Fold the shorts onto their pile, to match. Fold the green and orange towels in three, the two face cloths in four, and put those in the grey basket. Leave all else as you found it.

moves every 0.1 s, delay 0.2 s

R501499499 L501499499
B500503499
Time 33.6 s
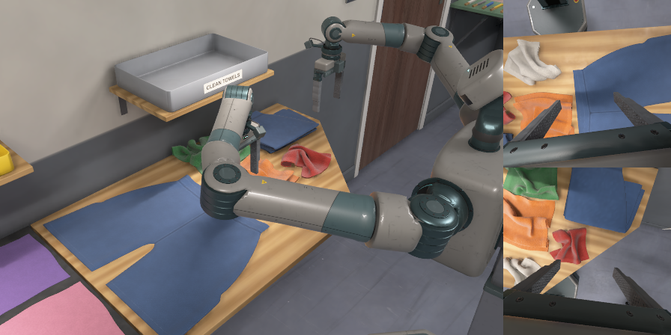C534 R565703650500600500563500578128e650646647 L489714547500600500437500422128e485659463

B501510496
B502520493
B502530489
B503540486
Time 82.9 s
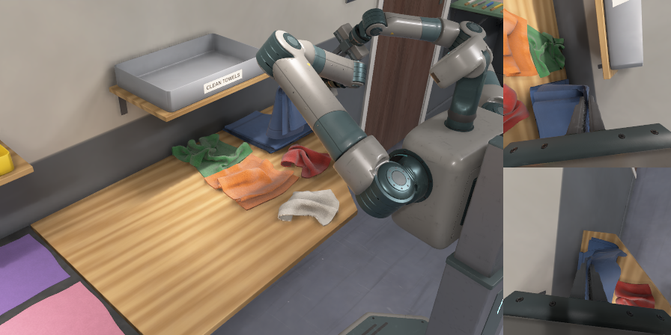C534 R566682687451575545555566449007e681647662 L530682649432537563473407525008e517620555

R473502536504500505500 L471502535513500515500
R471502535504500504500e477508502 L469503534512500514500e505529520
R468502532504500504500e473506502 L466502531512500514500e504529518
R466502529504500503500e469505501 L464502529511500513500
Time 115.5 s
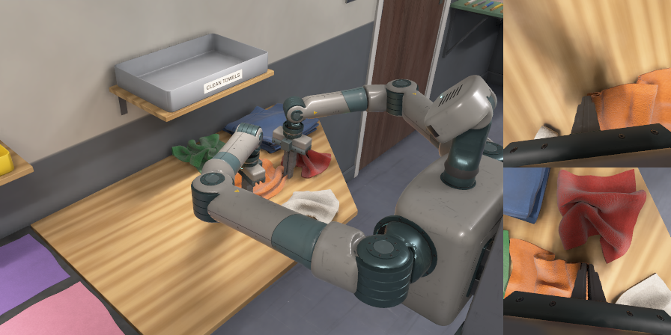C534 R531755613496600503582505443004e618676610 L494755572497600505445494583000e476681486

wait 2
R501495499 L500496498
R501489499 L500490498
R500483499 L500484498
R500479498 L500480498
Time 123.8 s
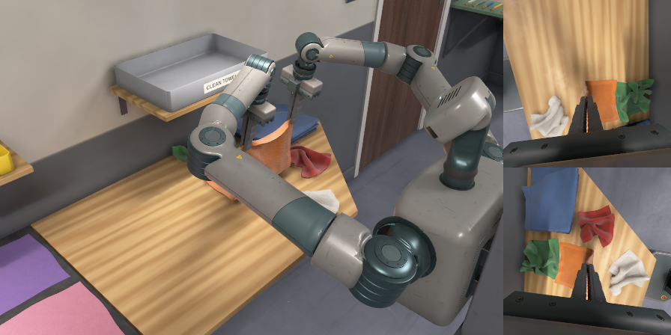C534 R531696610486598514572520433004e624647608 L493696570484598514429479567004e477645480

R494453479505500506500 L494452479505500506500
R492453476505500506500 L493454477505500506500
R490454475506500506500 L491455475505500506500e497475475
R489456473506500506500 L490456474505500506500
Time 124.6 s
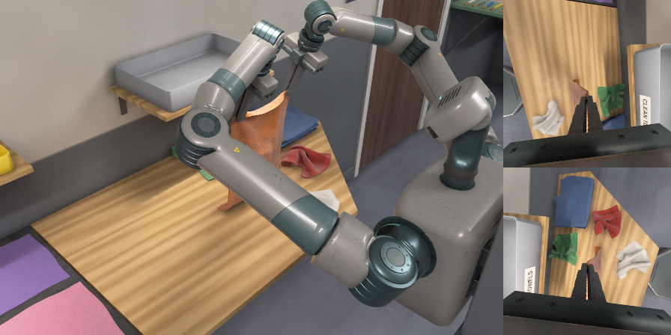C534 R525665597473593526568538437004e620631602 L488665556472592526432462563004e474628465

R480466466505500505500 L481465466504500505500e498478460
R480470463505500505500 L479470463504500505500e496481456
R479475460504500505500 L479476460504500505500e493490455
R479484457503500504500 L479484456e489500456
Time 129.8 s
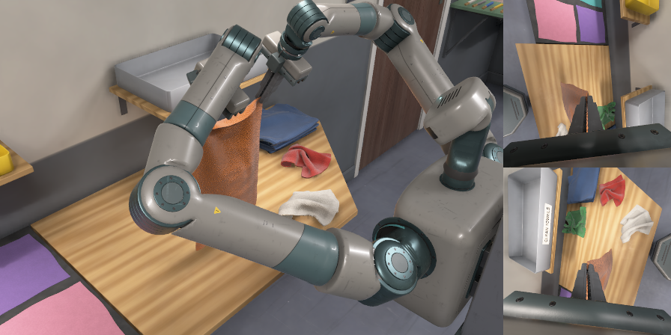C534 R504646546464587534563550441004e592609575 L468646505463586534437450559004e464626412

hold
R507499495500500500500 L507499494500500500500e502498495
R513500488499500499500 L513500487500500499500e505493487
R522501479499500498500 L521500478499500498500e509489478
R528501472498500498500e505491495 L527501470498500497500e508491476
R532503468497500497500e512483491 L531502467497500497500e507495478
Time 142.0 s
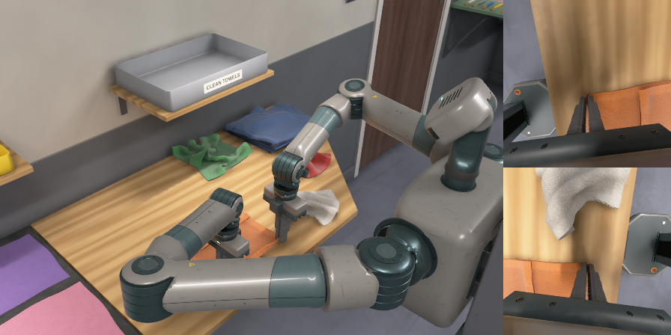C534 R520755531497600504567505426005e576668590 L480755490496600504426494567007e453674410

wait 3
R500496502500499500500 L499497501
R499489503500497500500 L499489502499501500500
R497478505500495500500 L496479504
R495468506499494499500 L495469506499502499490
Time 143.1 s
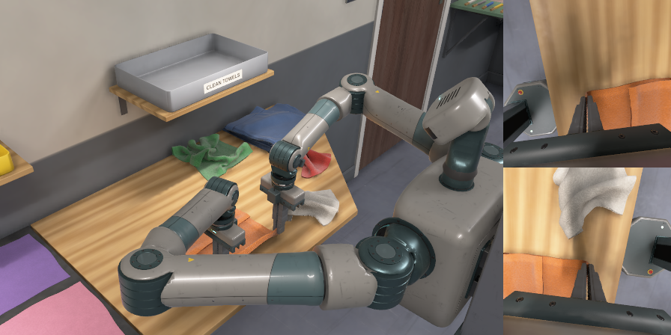C534 R518746533497600503571504430004e578663591 L477747492497600503427496568004e453670410

R478475519499500498500 L479474518498500498500
R476478521499500498500 L478477520
R475482522499500498500 L476481521498500499500
R474485523499499499500 L475485522498500499500
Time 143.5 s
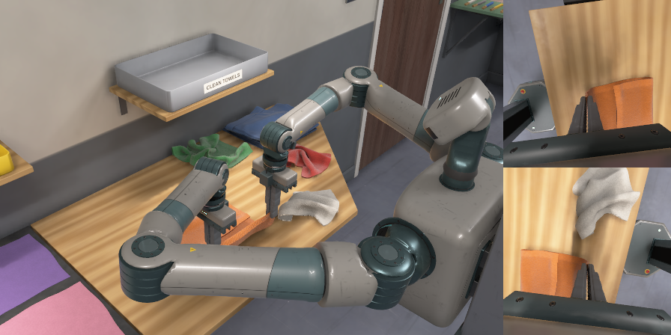C534 R512736538498600502573503432004e579658591 L472736497498600502427498568004e453664414

R473488524498499499500 L474489523498500499500
R472492525498500498500 L473492524499500498500
R472497525 L472497524499500498500e501498528
R472502525499500498500e484506487 L472501524499500498500
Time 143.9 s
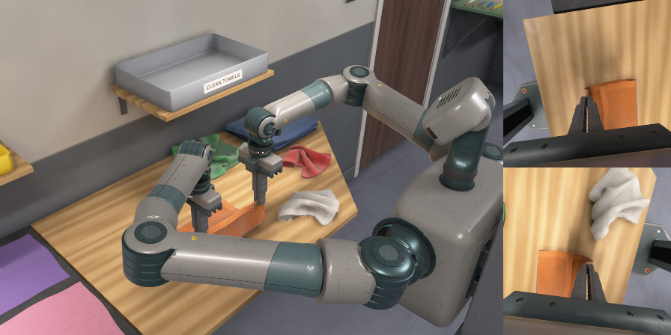C534 R503731546500600500573499432004e576657589 L463731505500600499427501568004e453662421

R473505524 L473505523498500499500
R473508524499500499500 L474507523498500499500
R474512524499500499500 L475512522
R474516523498500499500 L475515522499500499500
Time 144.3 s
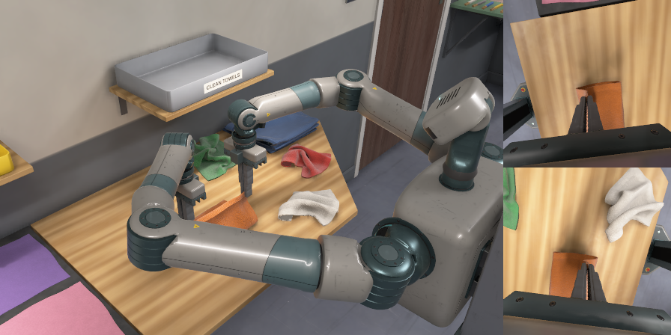C534 R493731555503600497573496432004e572658585 L454731513503600497427504568004e454661430

R477520521499500498500 L478520520499500499500
R480525518499500499500 L481525517499500499500
R484529515500500499500 L484529514499500500500
R487532512 L487531511499500500500
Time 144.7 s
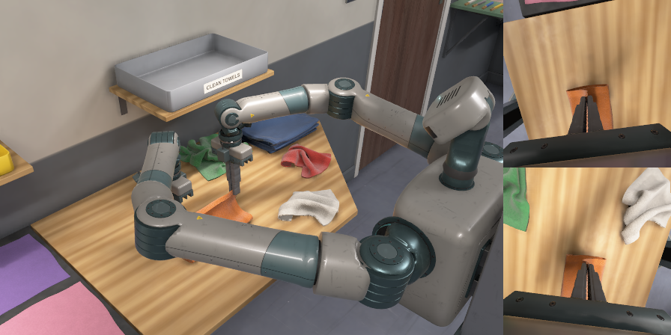C534 R484736563505600495573493432004e565663580 L445736521505600495427507568004e455665440

R491529508 L492529508
R495524506500500500500 L495524505
R498517503 L498518503
R500512502 L500512501
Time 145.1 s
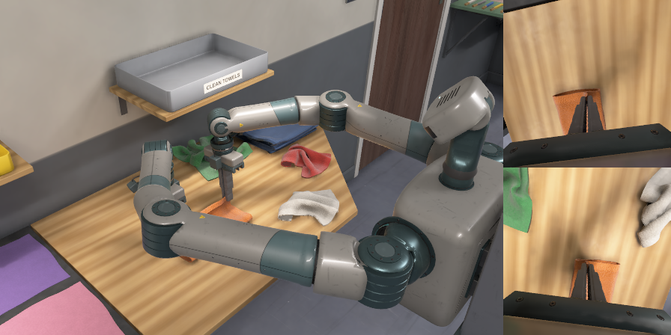C534 R479746568506600495573492432004e560671575 L440746526506600494427509568004e456671447

R501506500 L501506500
R502503500
hold
L501499500499500499500
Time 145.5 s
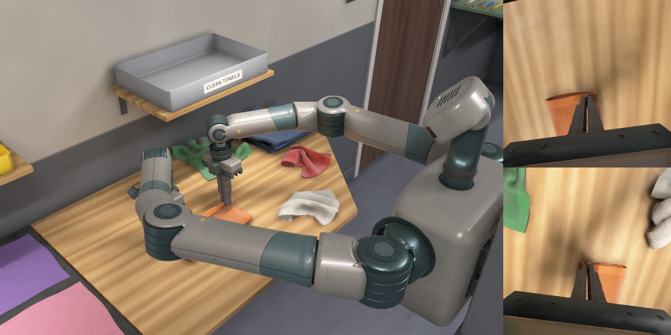C534 R478751569506600495573492432004e559674574 L439752527506600494427508568004e456674448

hold
hold
L502499499
hold
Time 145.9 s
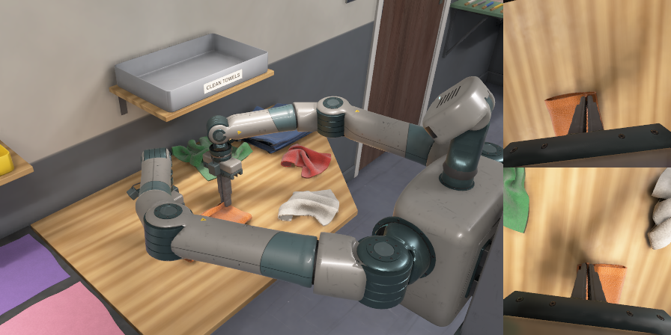C534 R478752569506600495573492432004e559674574 L439752527506600494427509568004e457674449

R502499499
R504499498500499501500 L503499498501500502500
R506499496501499503514 L505498496503500504514
R504499499504499505500 L502498498505500506500e496497485
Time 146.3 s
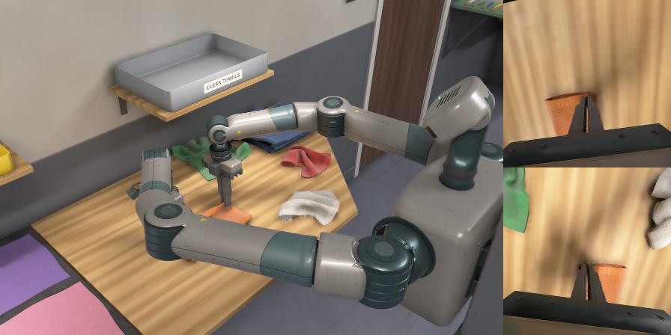C534 R478752569506600495573492432004e559674574 L439752527506600494427509568004e456674449

R499499502506500507512 L498497502507500507515
R495498505507500508500 L495498506508500508500
R493498507507500509500 L493497508508500509500
R491498508507500509500 L492498509508500509500
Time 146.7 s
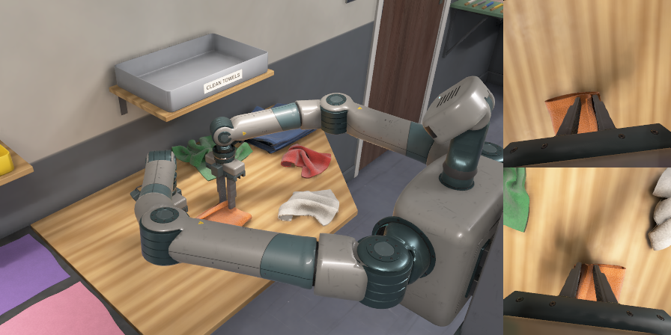C534 R479752568502600499573498432030e562673578 L439752526501600499427501568030e455673443

R490498509507500509500 L491497510508500509500
R490498510507500509500 L490498511507500508500
R489497511506500508500 L489497511507500507500
R490495510505500507500 L489495510506500506500
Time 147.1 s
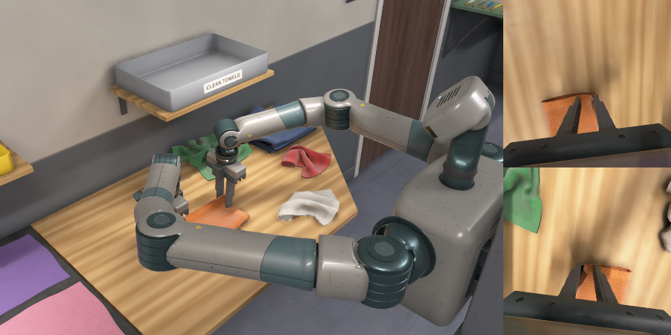C534 R476751571492599507573511432030e565671580 L436751529491599508428488568030e454673439

R491491509505500505500 L491491508505500506500e500497500
R495484505505500505500 L495485505504500505500e500492498
R499477501504500504500 L500477502504500505500
R507468496 L507467496
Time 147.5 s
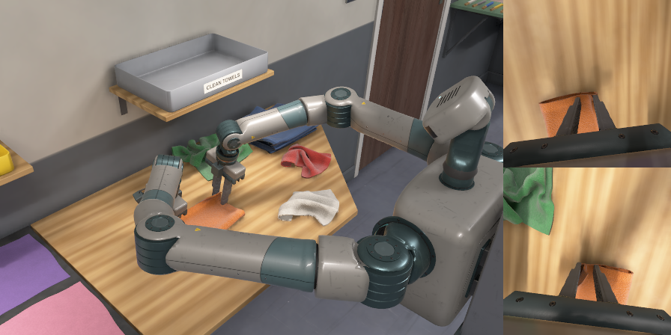C534 R472750575484598514572522434030e566670581 L433750532484597516429478566030e454673438

R512463491501500502500 L513463491
R512470492 L511470491
hold
hold
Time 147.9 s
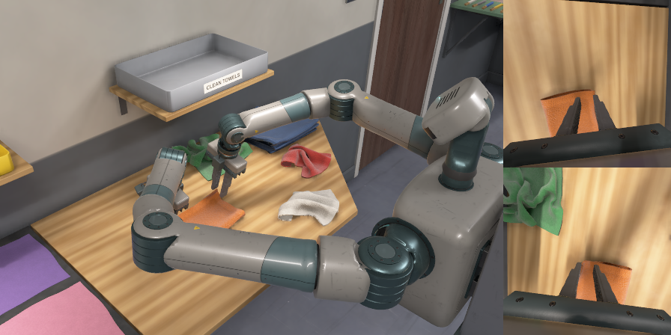C534 R472741574480596518571527435030e568664583 L433741532480596519430472566030e454668434

L501499500
hold
hold
hold
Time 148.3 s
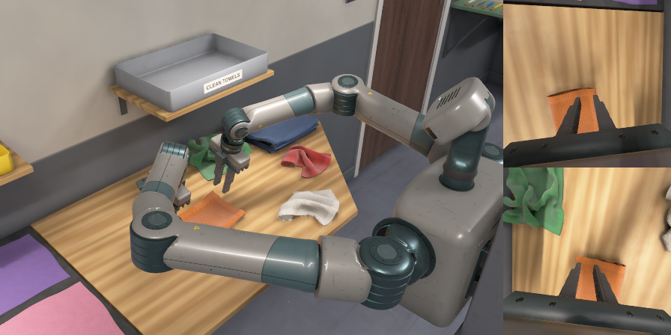C534 R474738573480596518571527435030e569661584 L435738531480596519430472566030e453666433

R506500494500500500503 L507501496499500500503
R510503488499499499508 L514503492499500499508
R516506479498498498500 L523507485498500498500
R521508472498497497515e501500501 L529508481498500497507
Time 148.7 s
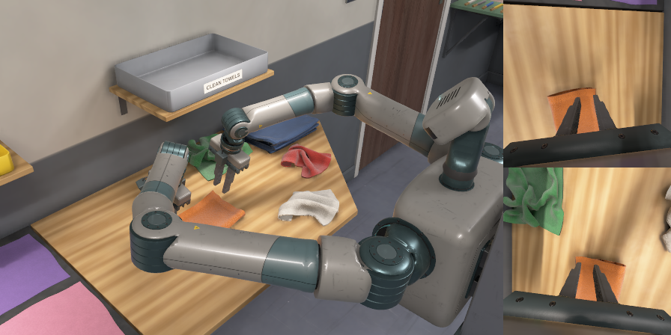C534 R474738572480596518571527435030e569661584 L435737530480596519430472566033e453666432

R524510468497497496500 L534511478497500496500
R525513468497497495505 L534513478496500495505e499504491
R521521474495497494500 L529521481494500494500e500506498
R517528481494497493500 L521527486493500493500
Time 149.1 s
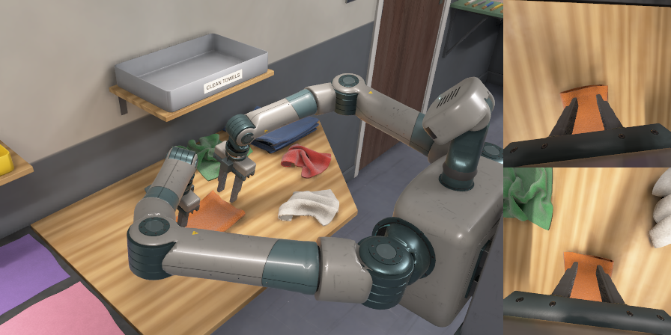C534 R480740564482597516573524436045e570661584 L443740524482597517429476566045e453667428

R511531490495498494500 L513529492494500494500
R505525496496499496500 L506525497
R503519498 L503519498
R502513499 L502514499
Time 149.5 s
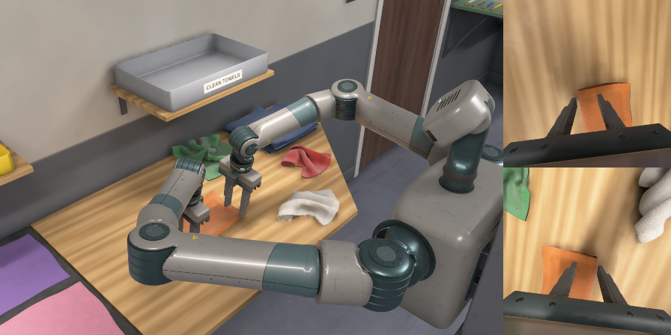C534 R485749556489599509577514437050e569666584 L451749519489599510428485567050e453670428

R501507500 L501507499
hold
hold
L501502499499500499500
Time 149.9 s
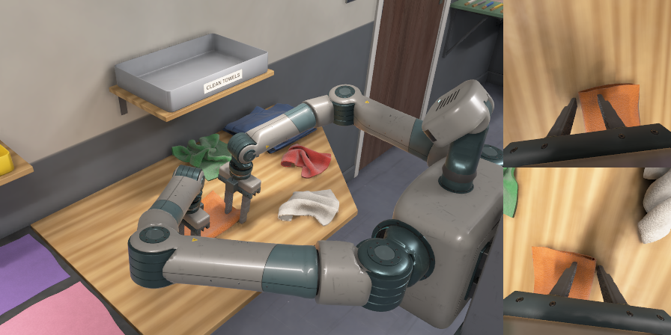C534 R486754556490599508577512437050e569670584 L451754518490599509428487568050e453673428

hold
hold
hold
R500501501500500499497 L500501501499500500497
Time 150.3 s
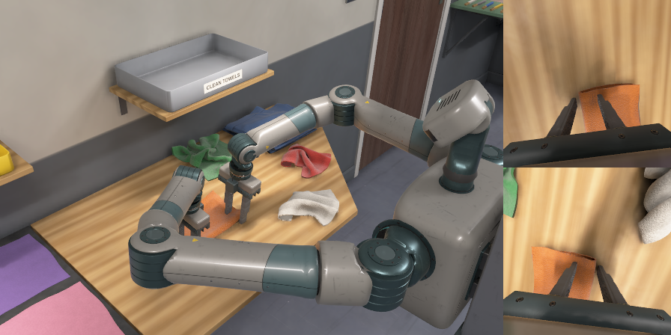C534 R486754556490599508577513437050e569670584 L451754518491599509428487568050e453673428

R499501502 L499501502
R498500503500500500497 L498501502499500500497
R498500503 L497501502
R498500503500500500497 L497501503500500499497
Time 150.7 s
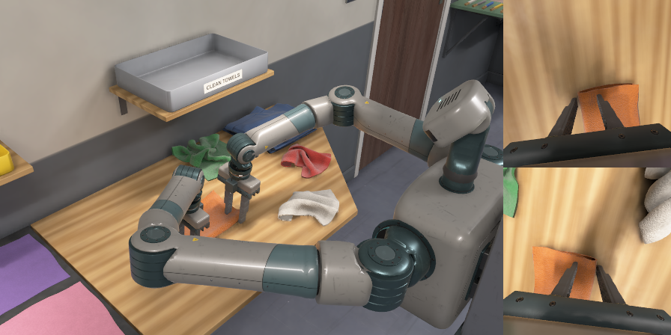C534 R485754556491599508577512437044e568670584 L451754519490599509428487568045e453673429

R498501503 L497501503
R497501503500500499497 L497501503500500500497
R497500503 L497501503
R497500503500500500497 L497501503499500500497
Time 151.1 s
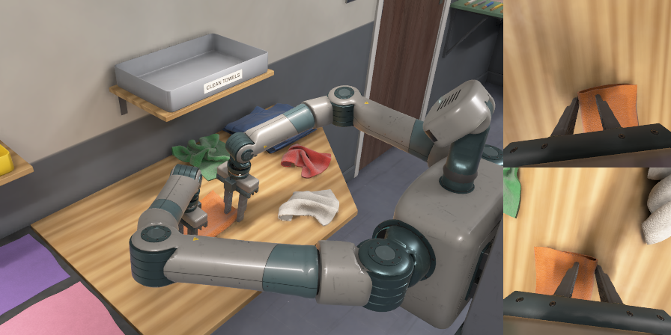C534 R484754557490599508577513437038e568670583 L450754520491599509427487568039e453673430

R497500503 L497501503
R497501503500500500497 L498501503499500500497
R498500503 L498501503500500500500
R499500502500500500497 L499501502500500500497
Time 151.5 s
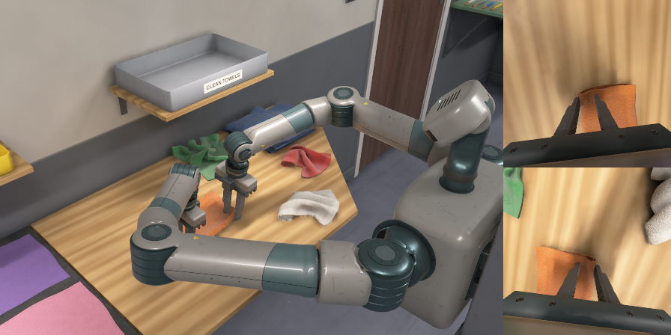C534 R483754558491599508577512437032e567670583 L448754521491599509428487568033e453673431

hold
R501501501500500500497 L500501500500500500497
R501501501
R501501501500500500497 L501501500499500500497
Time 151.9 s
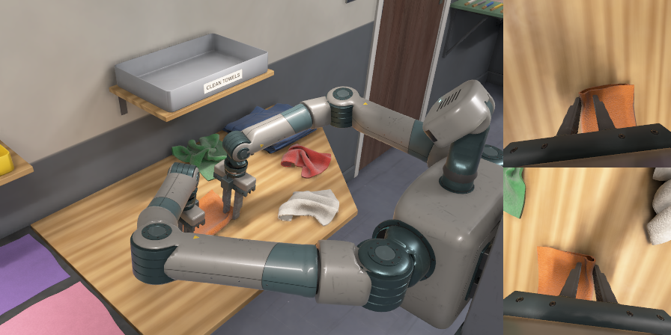C534 R482754559491599508577512437026e567670582 L448754521491599509428487568027e453673431

hold
R501501501500500500497 L502501500499500500497
hold
R502501500500500500497 L501501499500500500497
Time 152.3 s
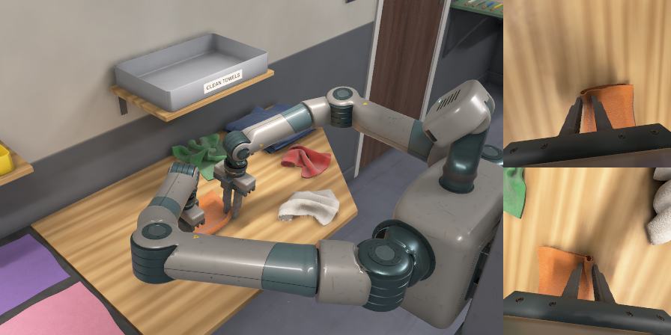C534 R482754559491599508577512437022e567671582 L448754522490599508428487568022e453673432

hold
R502501500500500500497 L501502499500500499497
hold
R502501501500500500497 L501502499500500500497
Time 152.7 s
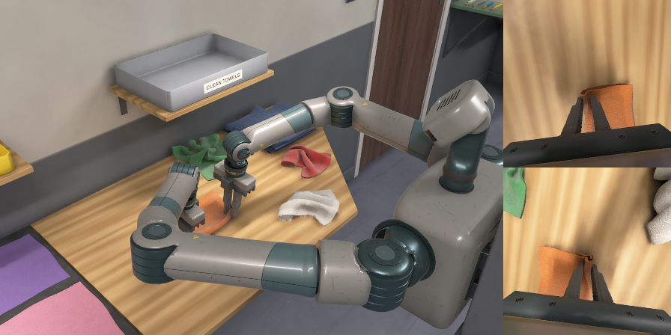C534 R482754559490599508577513437018e567670582 L448754522490599509428487568018e453673432

hold
R502502501500500499497 L501502499499500500497
hold
R502502501500500499497 L500502500499500500497
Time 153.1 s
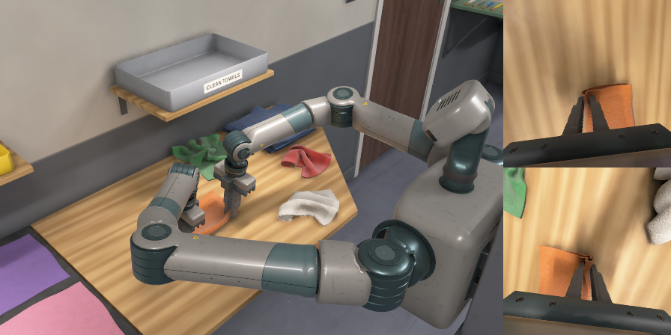C534 R482754559490599508577513437015e567670582 L448754521491599509428487568015e453673431

hold
R502502501500500500497 L500502500500500500497
R502497501500501500500 L500497500
R502489502500502500497 L500489501500500500497
R503475503500504501500 L500475503500500501500
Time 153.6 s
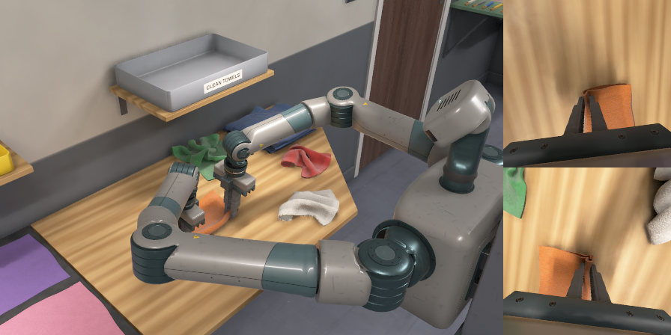C534 R482754559490599508577513437014e567670582 L448754522491599509428487568013e453673432

R504461504501506501497 L501460505501500502497
R506450505501505502500 L504449507502500502500e502474504
R508445505502504502497 L508445507502500503497
R510445507503501503500 L510445508503500503500
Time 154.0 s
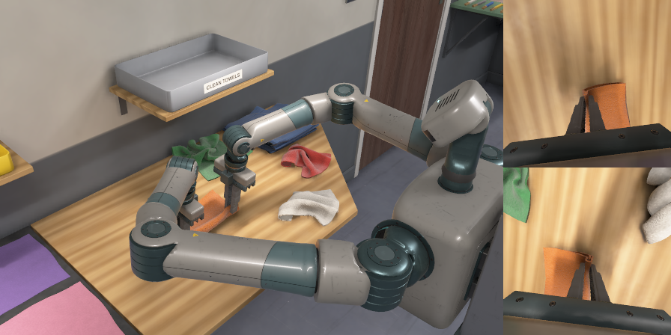C534 R482748560490599509574513434013e568667583 L447748523490599509428487568009e453670432

R512446509503501503497 L512446509503500503500
R514447511503500503500 L514447510503500503500
R516448512503500503500 L515447511502500503500
R518448513503500503500 L518449513502500504500e506473512
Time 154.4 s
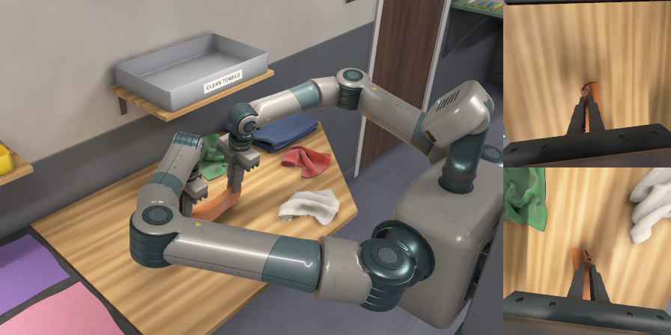C534 R485729562487598512572518433012e573656585 L450729525487598512428483568007e454661432

R520450514503500503500 L520449515503500504500e507473514
R521451516503500504500 L522451517504500504500e508472514
R523453517503500504500 L523452518504500504500
R524453519504500504500 L524453519504500504500
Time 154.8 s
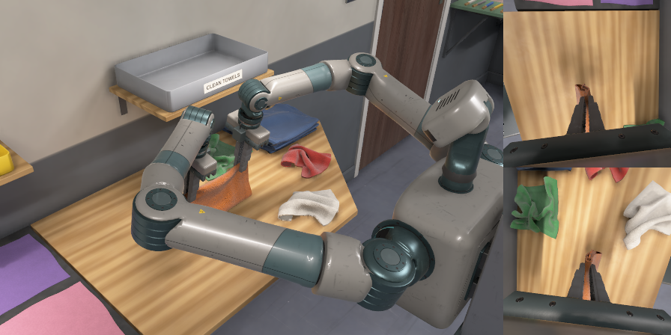C534 R490712566483597516571523433012e580645588 L456712529484597515429478567007e456652434

R525454519504500504500 L524453519504500505500
R525454519504500504500e530476507 L525454519504500505500
R525453518503500503500 L525453518503500504500
R524453518503500503500 L525453517503500504500
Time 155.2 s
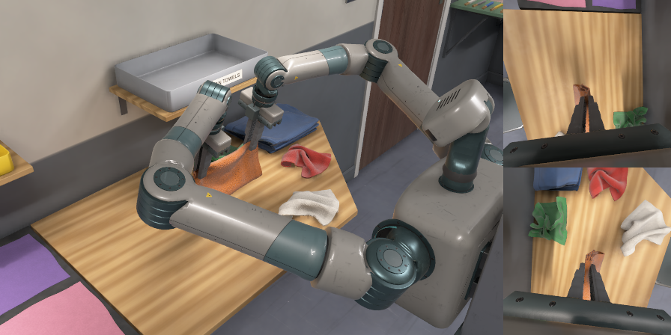C534 R498696572479596520570529435012e591637592 L463696535479596520430471566007e459643439

R524453517503500503500 L524453517503500503500e516472520
R522457516503500503500 L522458516503500503500e516474517
R519464513502500503500 L518465513503500503500
R514476509 L513476509
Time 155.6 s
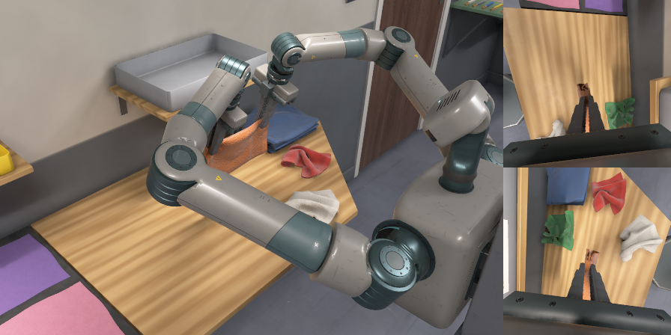C534 R506681578475594523569534436012e601629593 L472681541475594523432466565007e464634445

R507487504 L507487504
L503494501501500501500
R500498499501501500500
hold
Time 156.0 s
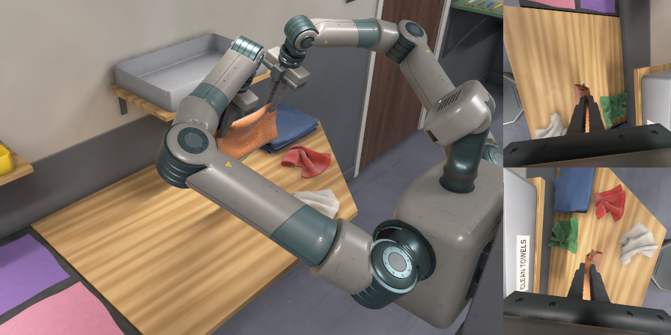C534 R511671581472593525568537437012e608625594 L477671544473593525432463564007e468628449

hold
hold
hold
R501500500
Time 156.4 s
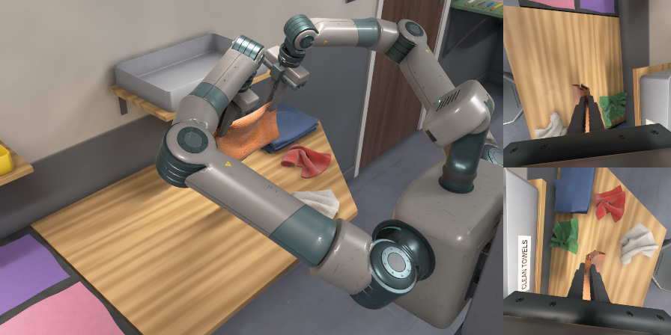C534 R511671581473593526567538436012e608625594 L477671544472593526433462563007e469627449

L500500499
R500500500
R500500499 L500500499
L500499499
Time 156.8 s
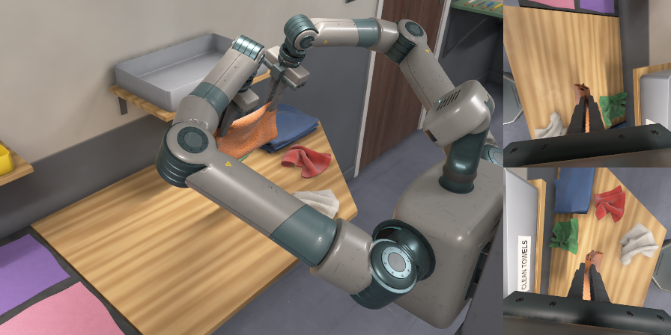C534 R511671581473593526567538436012e608625594 L477671544472593526433462563007e469627449

hold
hold
hold
hold
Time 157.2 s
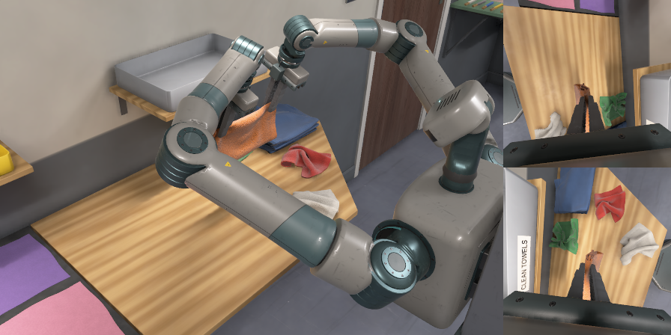C534 R511671581473593526567538436012e607625594 L476671544472593526433462564007e468628448

hold
hold
R501495499e498497500 L501495499e500497502
R501490499e498492500 L501490499e500492502
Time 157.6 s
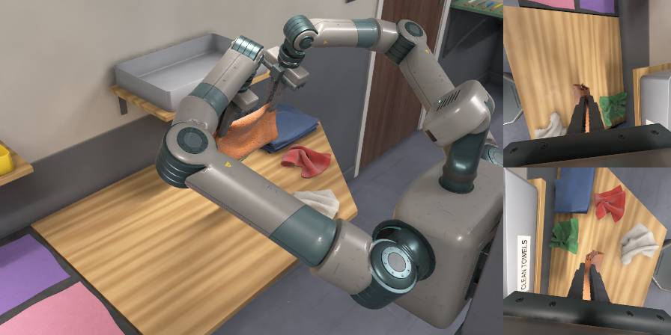C534 R511671581473593526567538436012e607625594 L476671544472593526433462563007e468628448

R501483499e498485500 L501483499e500485502
R501477499e498480500 L501477499e500480503
R501471499e498475499 L501471499e501476503
R501468500e498474499 L501468500e501474503
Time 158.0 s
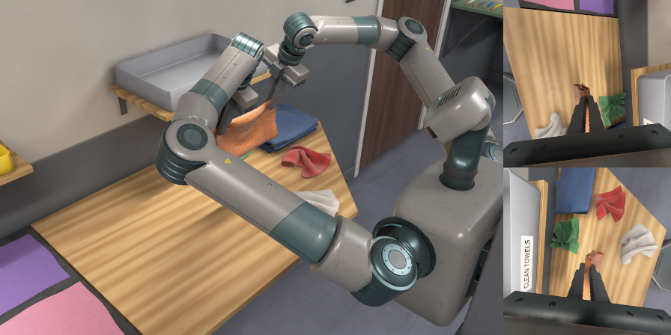C534 R511668581473593526567538436012e607622594 L476668544472593526433462563007e468625448

R501470500e498475499 L501470500e501475503
R501472500e498476500 L501472499e500476503
R501473499e498476500 L501473499e500476502
R501474499e498476500 L501474499e499476502
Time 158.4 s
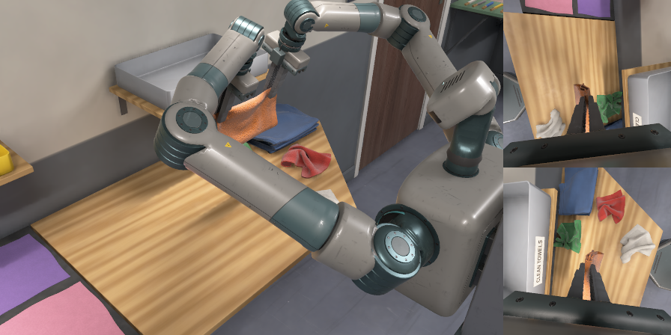C534 R511659581473593526567538436012e607613593 L476659544472593526433462564007e469616449

R501473499e498476500 L501474499e500476502
R502474499e498477500 L501474499e500477502
R502475499e498478500 L501475499e500477502
R501476499e498478501 L501475499e499478502
